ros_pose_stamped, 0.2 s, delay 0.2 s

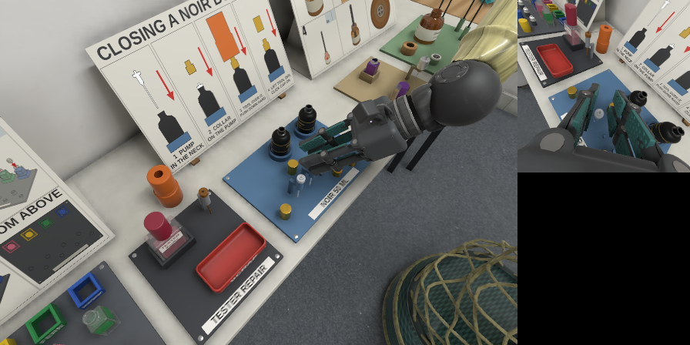R 484 505 104, 38 66 -65, 87 -50 0, 25. Base. Camera 241 729 524, 51 -23 -83, -44 -90 -2
pose: {position: {x: 0.4838, y: 0.5048, z: 0.1043}, orientation: {x: -0.787, y: -0.455, z: -0.360, w: 0.210}}
gripper: {position: 0.0255}
base: {forward: 0.0000, left: 0.0000, turn_left: 0.000}

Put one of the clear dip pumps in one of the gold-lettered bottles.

pose: {position: {x: 0.4838, y: 0.5048, z: 0.1042}, orientation: {x: -0.787, y: -0.455, z: -0.360, w: 0.210}}
gripper: {position: 0.0117}
